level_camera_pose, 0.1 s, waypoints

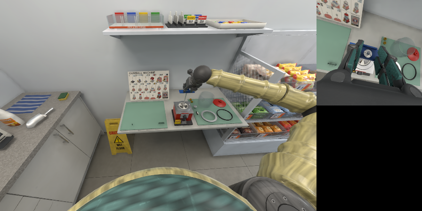R 213 438 628, -2 79 61, 100 0 4, 39. Base. Head -14 44. Camera 761, 0 69 72, 100 0 0
R553610407498579561600500504039 B500500500 E500500

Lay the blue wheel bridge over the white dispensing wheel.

R553622407498579561600500503028 E501500
